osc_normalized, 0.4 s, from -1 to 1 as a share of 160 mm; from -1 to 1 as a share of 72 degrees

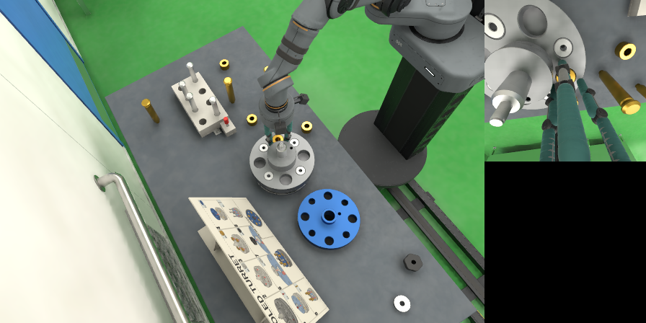R 593 -26 90, 0 0 -100, 61 -79 0, 44. Base. Camera 877 463 1122, -12 -42 -90, -86 49 -11

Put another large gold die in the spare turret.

[0.000, -0.012, 0.145, 0.000, 0.000, -0.021, 0.10, 0.000, 0.000, 0.000]
